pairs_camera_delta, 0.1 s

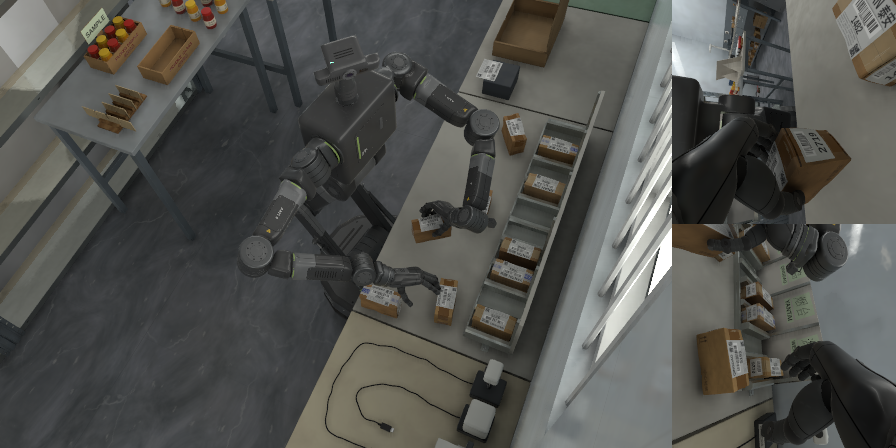R 255 212 1817, 49 75 45, 85 -53 -4, 69, tips 15 5 124, 21 89 125, 4 89 125, -12 90 121, -27 91 109. L 320 2 2014, -44 52 73, 13 84 -52, 52, tips 16 -12 124, 21 -79 125, 4 -79 125, -13 -79 122, -27 -87 109. Base. Camera 1888, -12 -50 -86

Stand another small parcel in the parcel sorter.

R: position x=+0 y=-1 z=+0 rotation rx=-0.1 ry=+0.0 rz=+0.0 grip=+1 thumb thumb_x=+0 thumb_y=+0 thumb_z=+0 index index_x=+0 index_y=+0 index_z=+0 middle middle_x=+0 middle_y=-1 middle_z=+0 ring ring_x=+0 ring_y=+0 ring_z=+0 little little_x=-1 little_y=+0 little_z=+0 | L: position x=+24 y=-26 z=-12 rotation rx=-0.9 ry=-5.2 rz=-8.0 grip=-15 thumb thumb_x=+0 thumb_y=-13 thumb_z=-2 index index_x=+0 index_y=+7 index_z=-1 middle middle_x=+0 middle_y=+3 middle_z=-1 ring ring_x=+0 ring_y=+2 ring_z=+0 little little_x=+0 little_y=+1 little_z=+0 | base forward=+0 left=+0 turn_left=+0.0
